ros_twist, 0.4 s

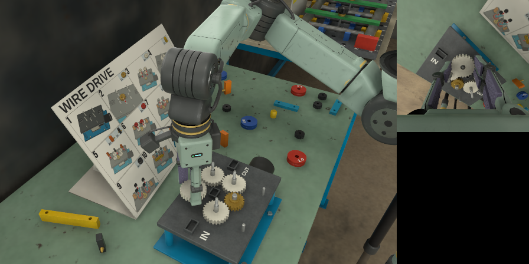R 527 331 961, 0 0 -100, 67 -74 0, 46. Base. Camera 300 706 1467, 38 -66 -65, -87 -49 0

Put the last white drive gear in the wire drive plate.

twist: {linear: {x: 0.000, y: -0.001, z: -0.046}, angular: {x: 0.00, y: 0.00, z: 0.00}}
gripper: {position: 0.037}
cmd_vel: {linear: {x: 0.000, y: 0.000}, angular: {z: 0.000}}
